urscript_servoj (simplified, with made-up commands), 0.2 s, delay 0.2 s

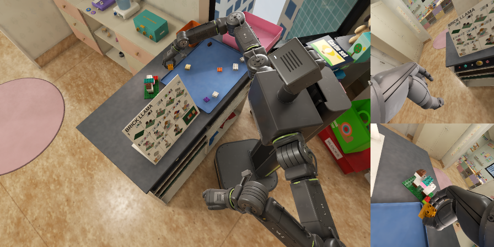R joints 71 91 -87 90 92 -38 -2, 469 -536 139, -1 1 -100, 100 0 -1, 26, tips 13 19 104, 20 58 105, 6 58 105, -8 36 47, -18 35 43. L joints 134 90 -102 134 94 -81 31, 382 299 361, 0 0 -100, -97 26 0, 30, tips 13 -10 104, 12 -69 105, 5 -37 63, -8 -34 55, -17 -32 50. Torso joints 720. Base. Camera 454 389 1157, -2 -45 -89, -99 15 -6
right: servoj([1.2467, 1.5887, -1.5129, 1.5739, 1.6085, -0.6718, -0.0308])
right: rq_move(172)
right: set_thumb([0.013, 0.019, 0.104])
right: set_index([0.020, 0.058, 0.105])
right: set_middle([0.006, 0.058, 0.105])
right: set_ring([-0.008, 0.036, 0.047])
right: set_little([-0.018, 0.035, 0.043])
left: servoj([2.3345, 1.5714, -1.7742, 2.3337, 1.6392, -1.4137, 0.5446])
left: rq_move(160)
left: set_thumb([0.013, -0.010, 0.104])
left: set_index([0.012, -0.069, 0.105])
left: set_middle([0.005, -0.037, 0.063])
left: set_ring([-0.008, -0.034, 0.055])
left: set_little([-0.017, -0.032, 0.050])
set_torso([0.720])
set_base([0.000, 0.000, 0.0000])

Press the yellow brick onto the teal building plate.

right: servoj([1.3026, 1.1756, -1.4585, 1.1993, 1.4488, -0.7646, 0.1381])
right: rq_move(219)
right: set_thumb([0.015, 0.039, 0.098])
right: set_index([0.019, 0.047, 0.102])
right: set_middle([0.005, 0.048, 0.102])
right: set_ring([-0.008, 0.035, 0.048])
left: servoj([2.3349, 1.5743, -1.7737, 2.3360, 1.6400, -1.4143, 0.5442])
left: rq_move(159)
left: set_thumb([0.012, -0.010, 0.105])
left: set_ring([-0.008, -0.034, 0.054])
set_base([0.000, 0.000, 0.0003])
